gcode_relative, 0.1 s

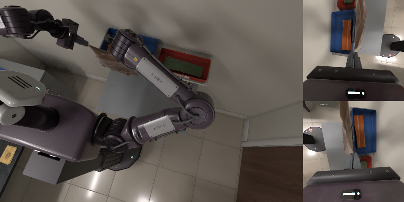R 435 -145 1377, 31 22 -93, 95 1 31, 2. L 433 83 1377, 30 -30 -91, -95 0 -31, 2. Base. Camera 62 -351 2041, 27 8 -96, 28 -96 0

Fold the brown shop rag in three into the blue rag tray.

T1 G91 G1 X7.9 Y-0.7 Z7.6 A0.3 B-1.1 C-0.1 S3.0
T2 G91 G1 X8.2 Y1.3 Z8.0 A0.1 B-1.0 C-0.4 S3.0
